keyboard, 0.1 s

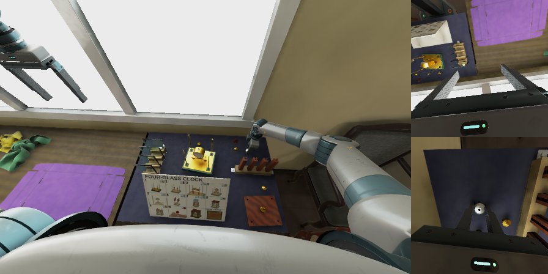R 305 844 492, 0 100 0, -22 0 -98, 34. L -521 329 417, 0 100 0, -100 0 7, 128. Base. Camera 1636, 0 81 58, 100 0 0

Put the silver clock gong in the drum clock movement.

R> a1 r7 x10
